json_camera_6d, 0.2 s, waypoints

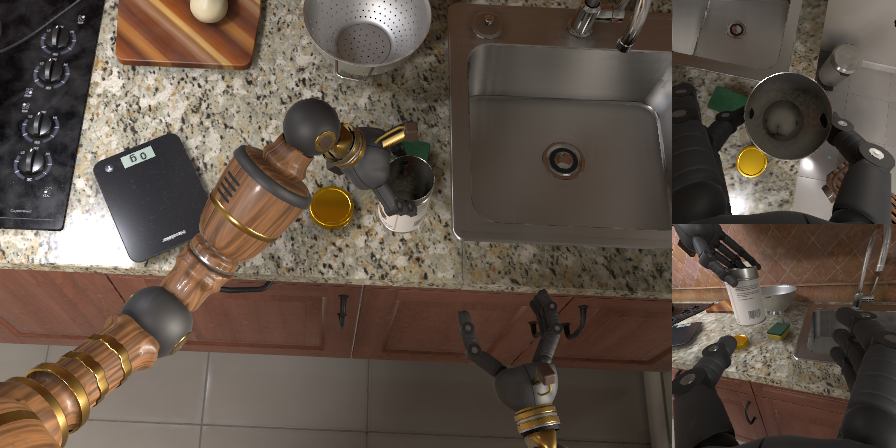R 251 133 1234, -22 -90 38, 98 -19 11, 100, tips 0 -59 145, 23 58 147, 0 58 147, -23 58 147. L 106 -67 1268, 59 26 76, 9 92 -39, 69, tips 0 48 145, 23 -89 140, 0 -39 146, -23 -89 140. Camera 1379, 2 -39 -92
{"right": {"position": [0.251, 0.133, 1.234], "rotation": [0.024, -0.390, -0.920, 0.976, -0.192, 0.107], "gripper": 0.100, "thumb": [0.000, -0.059, 0.145], "index": [0.023, 0.058, 0.147], "middle": [0.000, 0.058, 0.147], "ring": [-0.023, 0.058, 0.147]}, "left": {"position": [0.106, -0.067, 1.268], "rotation": [0.800, -0.300, -0.520, 0.091, 0.917, -0.389], "gripper": 0.069, "thumb": [0.000, 0.048, 0.145], "index": [0.023, -0.089, 0.140], "middle": [0.000, -0.039, 0.146], "ring": [-0.023, -0.089, 0.140]}}

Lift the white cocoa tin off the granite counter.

{"right": {"position": [0.250, 0.133, 1.234], "rotation": [0.023, -0.390, -0.920, 0.975, -0.193, 0.106], "gripper": 0.100, "thumb": [0.000, -0.060, 0.145], "index": [0.023, 0.058, 0.147], "middle": [0.000, 0.058, 0.147], "ring": [-0.023, 0.058, 0.147]}, "left": {"position": [0.216, 0.008, 1.208], "rotation": [0.771, -0.039, -0.635, -0.272, 0.882, -0.385], "gripper": 0.054, "thumb": [0.000, 0.011, 0.137], "index": [0.023, -0.089, 0.140], "middle": [0.000, 0.012, 0.125], "ring": [-0.023, -0.089, 0.140]}}
